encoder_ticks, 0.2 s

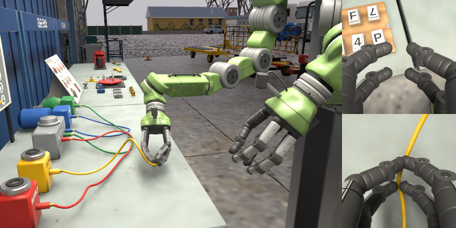R joints -20 19 42 33 63 -90 52, 605 148 55, 10 65 -75, 99 -16 -1, 0, tips 18 1 144, 18 9 148, -18 7 148, -18 -9 148. L joints 52 -15 86 48 78 -121 78, 495 480 199, 62 -16 -77, -25 -97 0, 16, tips 18 16 147, 18 -16 147, -18 -16 147, -18 16 146. Torso joints 734. Base. Camera 729 932 427, -20 -94 -28, -98 21 -1
1821,2270,2532,2423,2767,1029,2644,0,18,1,144,18,9,148,-18,7,148,-18,-9,148,2634,1873,3029,2596,2937,666,2936,16,18,16,147,18,-16,147,-18,-16,147,-18,16,146,734,0,0,2048

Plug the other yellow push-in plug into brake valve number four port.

1804,2304,2481,2403,2746,1085,2615,0,18,39,109,18,-49,84,-18,-49,85,-18,49,85,2634,1872,3030,2596,2938,666,2936,16,18,16,147,18,-16,147,-18,-16,146,-18,16,146,734,0,0,2048
